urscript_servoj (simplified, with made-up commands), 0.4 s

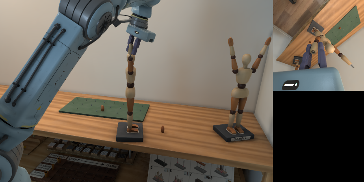R joints 61 33 58 67 -51 119 -21, 515 -210 399, -1 29 -96, 47 85 25, 17. Torso joints 468. Camera -297 -430 541, 91 22 -34, 24 -97 2
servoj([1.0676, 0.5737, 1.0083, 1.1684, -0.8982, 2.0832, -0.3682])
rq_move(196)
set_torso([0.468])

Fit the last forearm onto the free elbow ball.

servoj([1.0662, 0.5830, 1.0060, 1.1928, -0.8789, 2.0344, -0.3392])
rq_move(213)
